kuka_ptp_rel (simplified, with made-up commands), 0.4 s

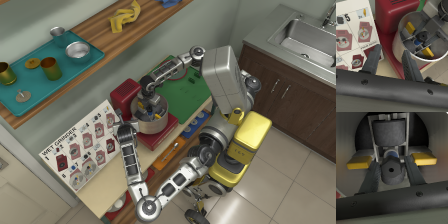R joints 102 1 -102 74 -75 82 157, 455 57 207, 0 0 -100, -100 -8 0, 46. L joints 125 84 -113 123 -74 48 -8, 442 241 325, 55 -54 -64, -70 -71 0, 40. Torso joints 437. Base. Camera -103 670 1348, 33 -47 -82, -81 -58 0

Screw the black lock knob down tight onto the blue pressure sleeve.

R: PTP_REL {A1 -1.86, A2 0.22, A3 2.62, A4 -0.32, A5 -2.35, A6 2.13, A7 -41.85}
